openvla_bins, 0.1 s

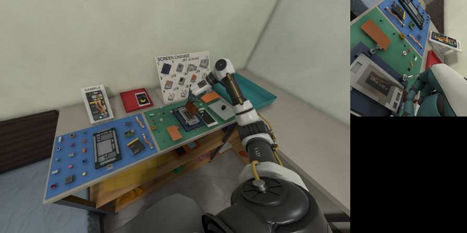R 106 -90 673, -16 47 87, -93 22 -30, 0, tips 17 40 106, 19 52 108, 7 44 67, -9 40 59, -21 40 54. Base. Head -32 40. Camera 522, 7 -68 -73

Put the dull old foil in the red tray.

112 122 126 127 139 140 0 128 128 128 128 128 128 128 128 127 128 128 127 128 128 128 128 128 128 128 128
